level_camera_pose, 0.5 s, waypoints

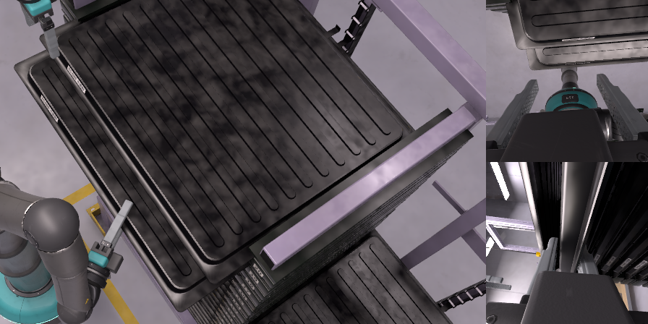R -82 1254 445, 39 -6 92, 4 100 5, 24. L -263 1041 724, 0 100 0, 60 0 -80, 80. Camera 2739, 12 90 41, 99 -13 0
R479813361539494592504600505024 L434760431500600500560500420080

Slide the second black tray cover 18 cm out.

R477814361537495593502600505080
